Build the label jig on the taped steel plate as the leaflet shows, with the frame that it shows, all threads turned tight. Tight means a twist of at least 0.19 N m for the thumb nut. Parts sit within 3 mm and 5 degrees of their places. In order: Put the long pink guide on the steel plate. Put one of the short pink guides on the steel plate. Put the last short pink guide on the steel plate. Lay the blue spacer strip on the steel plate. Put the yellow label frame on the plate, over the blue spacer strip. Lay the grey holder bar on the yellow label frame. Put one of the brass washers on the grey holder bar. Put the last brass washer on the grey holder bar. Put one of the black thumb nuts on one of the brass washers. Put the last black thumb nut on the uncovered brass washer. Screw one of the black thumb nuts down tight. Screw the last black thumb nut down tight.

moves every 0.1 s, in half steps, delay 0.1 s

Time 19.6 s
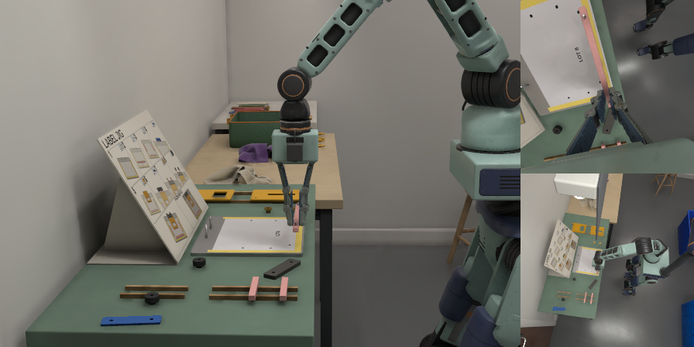C514 R516608614500600500600500492011e577476608

hold
R495498491
R489498478
R479496458
R469494438
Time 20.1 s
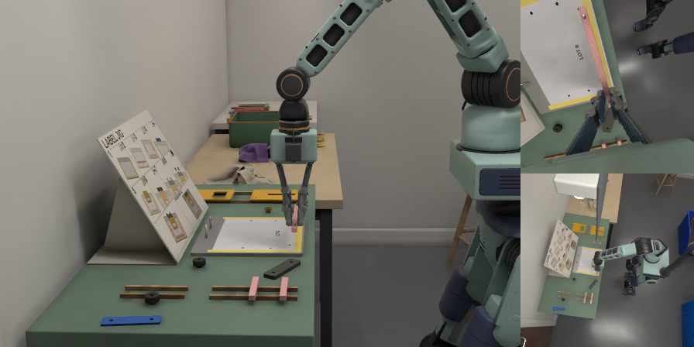C514 R514608612500600500600500492011e577477608

R463494426e493528462
R460496422e492532461
R459498420e490534466
R459498420e486536469
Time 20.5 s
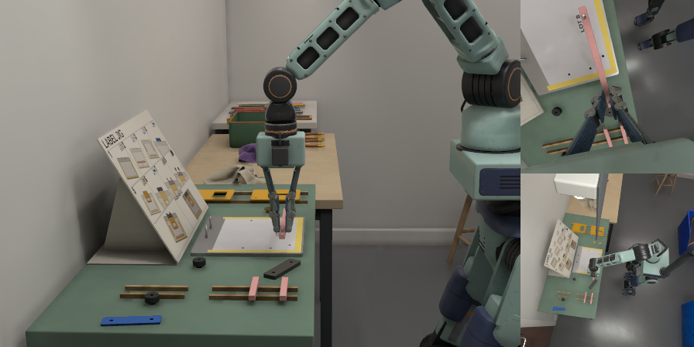C514 R507607597500600501600500492011e575483600

R459500420497498505500e488536468
R462502424498498509500
R468504430499500517500
R473504437502500527500
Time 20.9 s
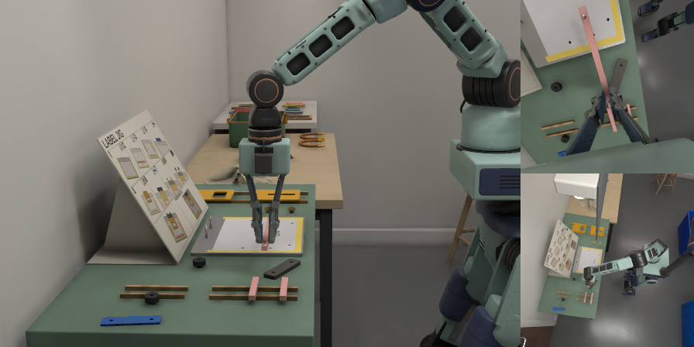C514 R498607580498600500600502493011e573491593

R477506444503500537500
R481508445502500541500
R481508445503500543500
R482510447504500543500
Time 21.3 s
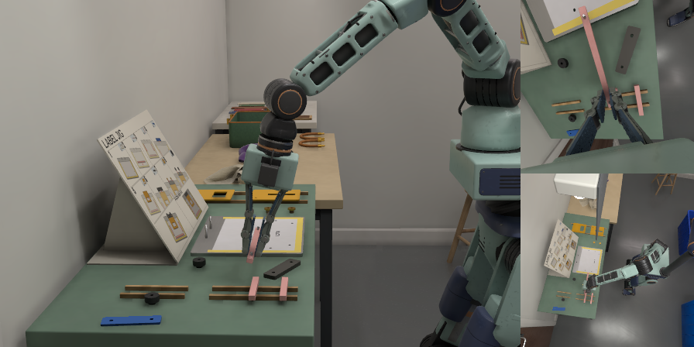C514 R493609567474597501596526493011e581492584

R482512447505502544500
R481514445503502545500
R481516445503500543500
R482518449504500543500
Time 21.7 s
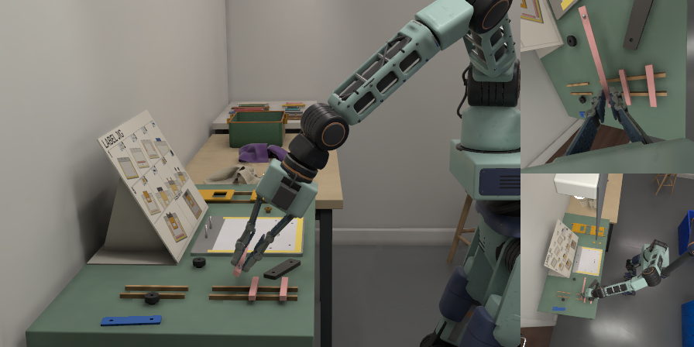C514 R488611555445583504583555493011e596501570

R480518448504500543500
R482518449504500541500
R485522458502498535500
R490522467502498527500
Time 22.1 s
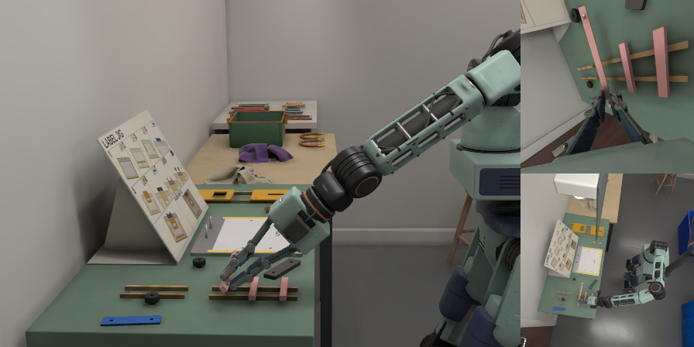C514 R484615544423563506563577495011e613527555

R495516483500500515500
R498510494
R501506502
hold
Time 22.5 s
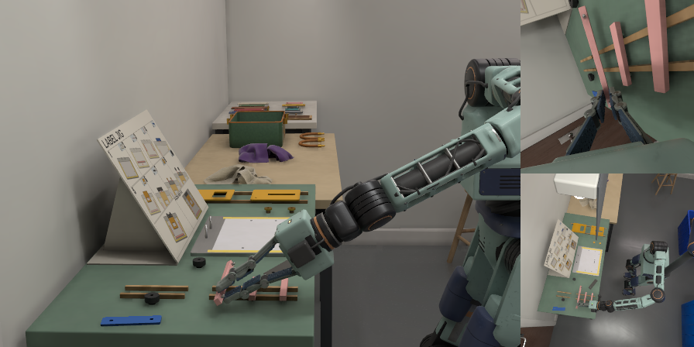C514 R483618539415553506553585495011e620545553

hold
hold
R499500502
R495502504
R493504506
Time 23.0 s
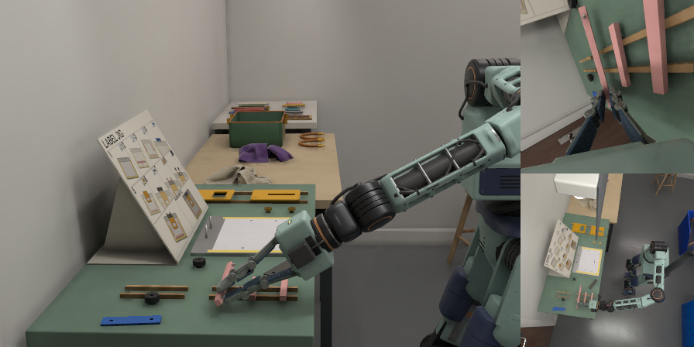C514 R483619540415553506553585495011e620545553

R493506506
R495506506
R497506503
R500506500
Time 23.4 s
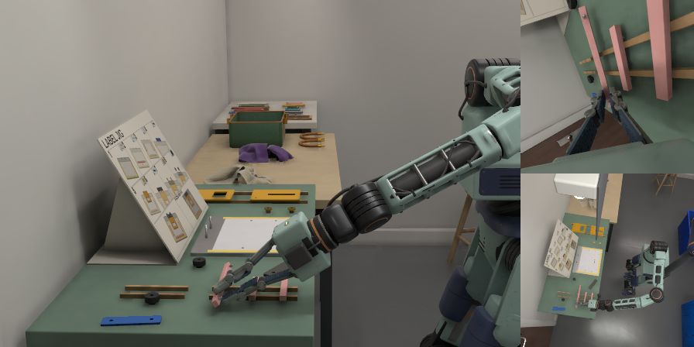C514 R482620541416553506553585496011e618545553

R500508500
R500508500
R500508500
R502508499
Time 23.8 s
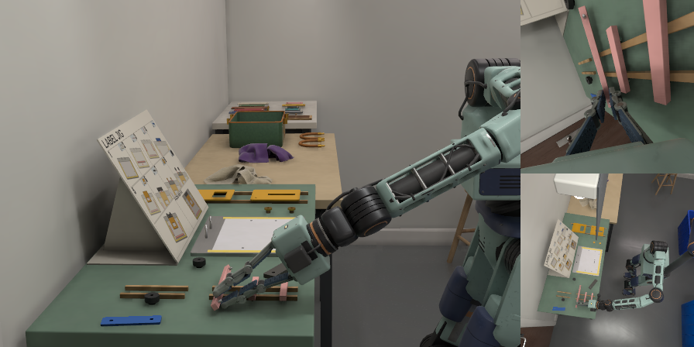C514 R481621541415553506553585496011e618547553

R500500500500500500500
hold
hold
hold
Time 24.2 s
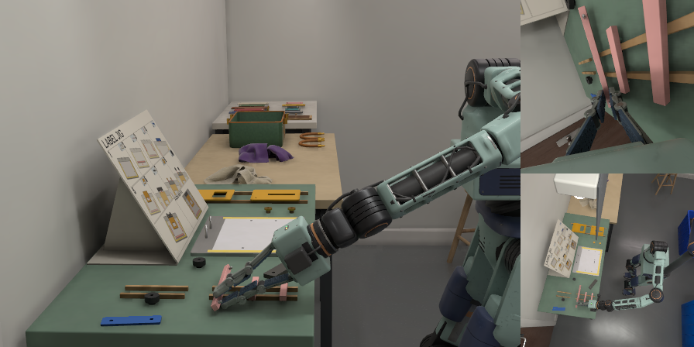C514 R481621541415553507552585496011e618547553

hold
hold
R500500500500500500510
R500500500500500500506
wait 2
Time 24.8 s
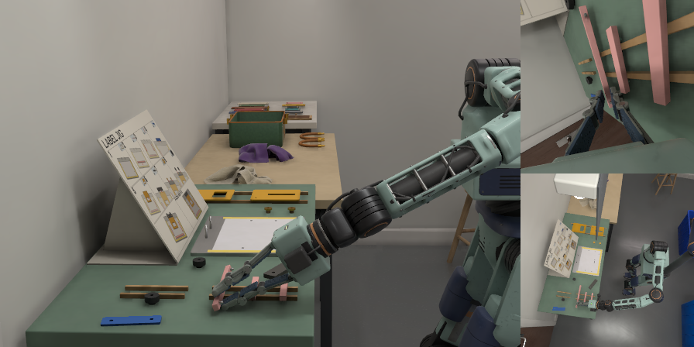C514 R481621541415553507553585496017e618547553

hold
R502498499
R504496499
R506496498
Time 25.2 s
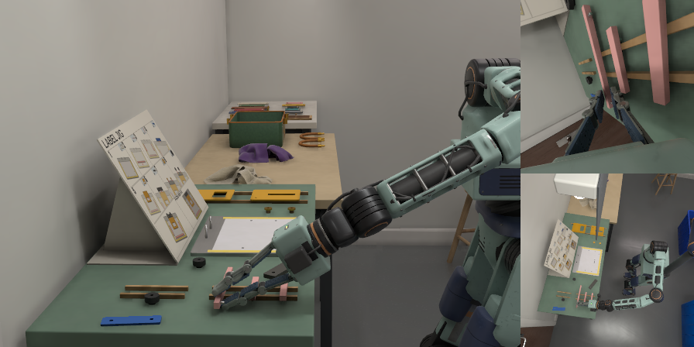C514 R482621541415553507553585496017e618547553

R508496500
R508494500
R508488500
R508476500
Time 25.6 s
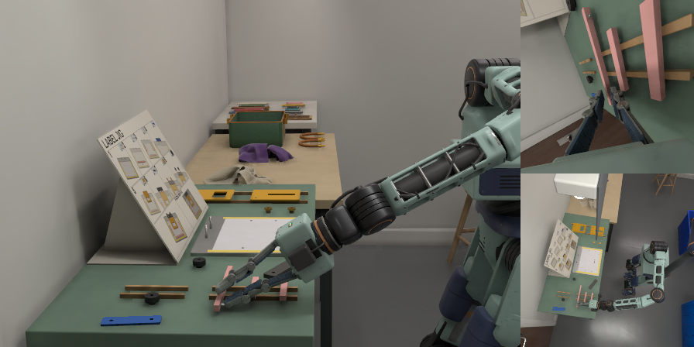C514 R483620541415553507553585496017e620546553

R508466500
R506460500
R506460500
R506468498
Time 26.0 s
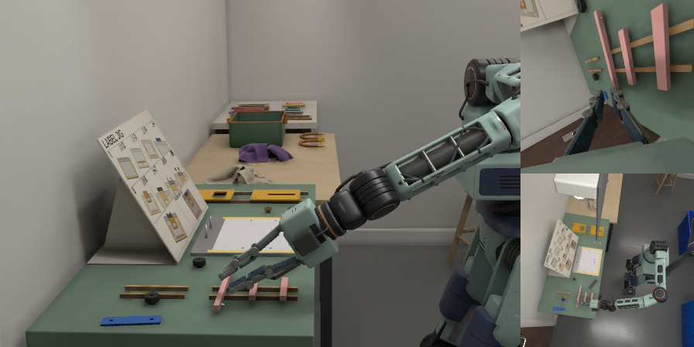C514 R485613541415553506553585496017e622540553

R504480499
R500490500
R500496500
hold
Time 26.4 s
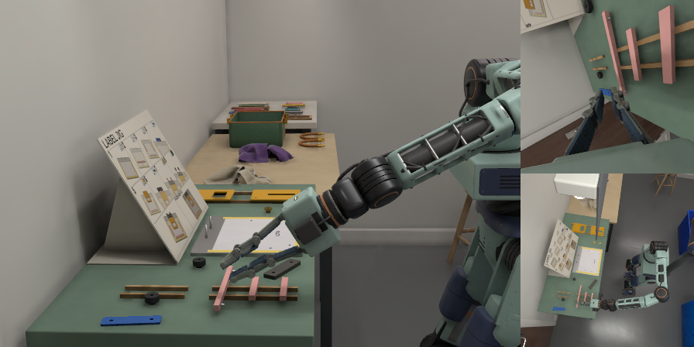C514 R486609541415553507553585496017e623536553

hold
R499502504503502495500
R499502511509506487500
R496502520518510476500
R494504529524514468500
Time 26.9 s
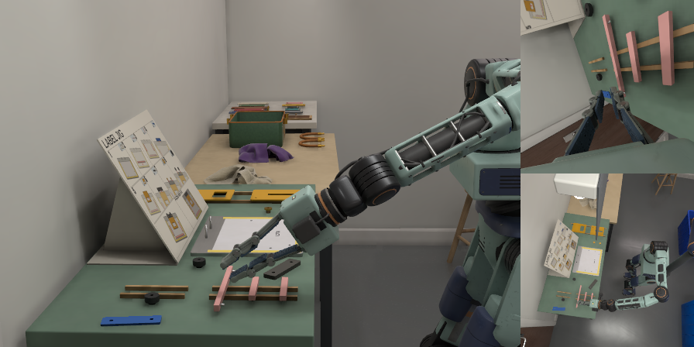C514 R486609542418556510556583497017e621534554

R494504535525516459500
R494504542522516454500
R492504544516514449500e388476536
R494504543509512447500
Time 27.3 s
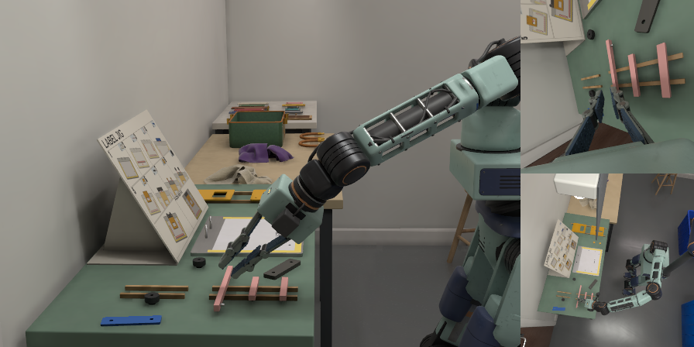C514 R484610549439573529577564503017e604526557

R495506545498510446500
R494504548488508447513
R492504550477504453500
R492504548469502459500
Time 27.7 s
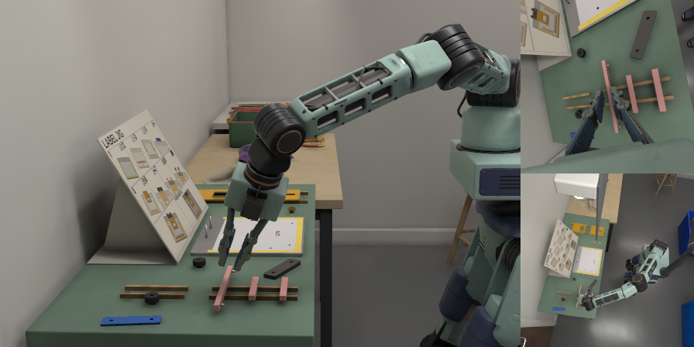C514 R483610559474591533596529497018e579523569

R491502547464502469500
R490502543462502478500
R493502531469500486500
R496500520479500494500
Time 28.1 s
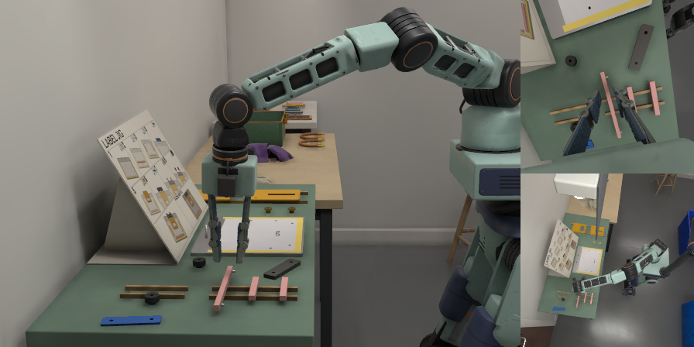C514 R481611569497600509600504492030e564515585

R498500509
Re503500497
R500500500500500500500
hold
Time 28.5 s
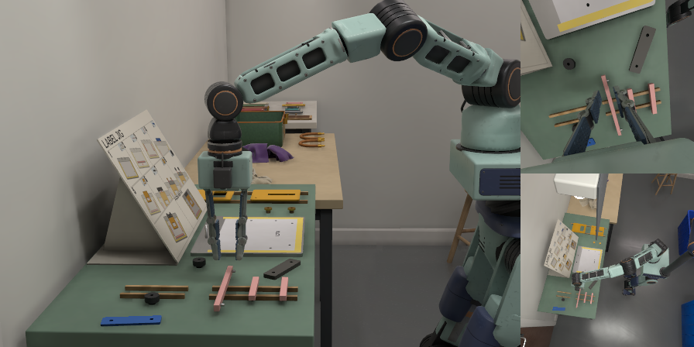C514 R481611572500600500600500492030e562512589

R500502500
R500508500
R499516502
R499522502
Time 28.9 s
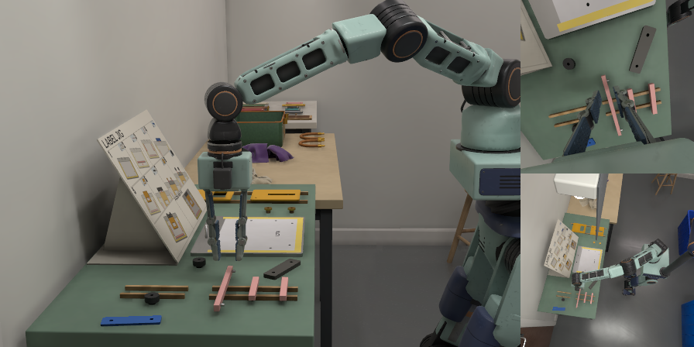C514 R481612571500600500600500492030e561512589

R499526502
R498524501
R498520501
R500516500
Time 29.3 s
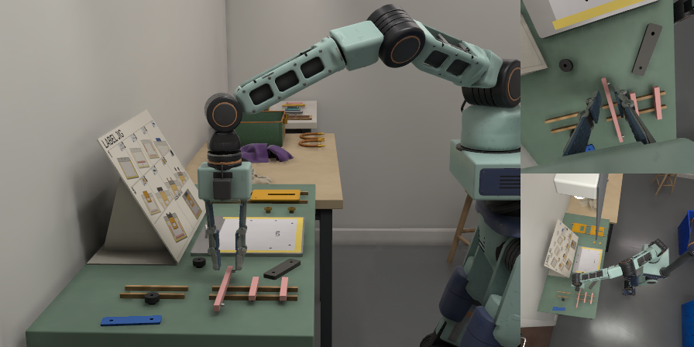C514 R480617572500600500600500492030e560515589

R500512500
R500506500
hold
R500500500500500500470
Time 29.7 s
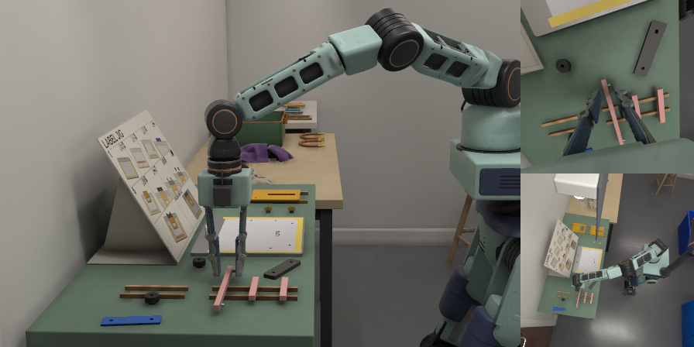C514 R480619572500600500600500492030e560516589

hold
hold
hold
hold
